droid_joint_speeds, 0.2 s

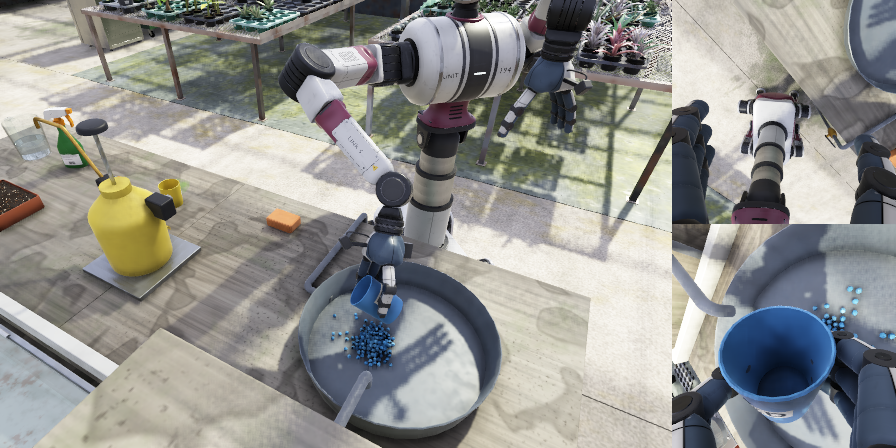R joints 115 52 39 94 -118 -50 -118, 630 -458 148, 49 -31 -82, -86 0 -51, 54, tips 0 -40 145, 23 30 146, 0 32 147, -23 33 147. L joints 153 -10 39 82 -10 -71 132, 459 -40 404, 0 0 -100, 0 -100 0, 126, tips 0 76 145, 23 -74 147, 0 -74 147, -23 -74 147. Torso joints 291. Camera 1152 -697 811, -75 22 -63, 28 96 0

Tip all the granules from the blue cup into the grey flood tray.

[0.09, -0.01, -0.24, -0.03, -0.13, -0.44, -0.26, 0.69, 0.000, 0.000, 0.000, 0.000, 0.000, 0.000, 0.000, 0.000, 0.000, 0.000, 0.000, 0.000, 0.00, 0.00, 0.00, 0.00, 0.00, 0.00, 0.00, 0.00, 0.000, 0.000, 0.000, 0.000, 0.000, 0.000, 0.000, 0.000, 0.000, 0.000, 0.000, 0.000, -0.001]
